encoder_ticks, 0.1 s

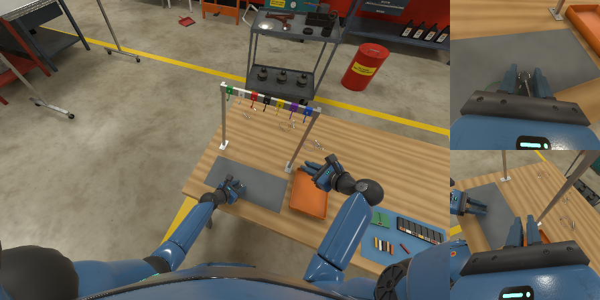R joints 34 -6 119 47 -85 102, 489 -296 246, 70 41 -59, 66 -69 31, 13. L joints -26 2 68 48 -23 122, 509 -61 18, 58 -60 -56, -72 -69 0, 35. Torso joints 788. Camera 102 2 901, 57 1 -82, 3 -100 0
2435,1981,3407,2582,1082,3206,13,1757,2068,2821,2596,1789,3440,35,788

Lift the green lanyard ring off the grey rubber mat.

2435,1983,3405,2582,1081,3206,13,1756,2070,2813,2610,1795,3426,20,788
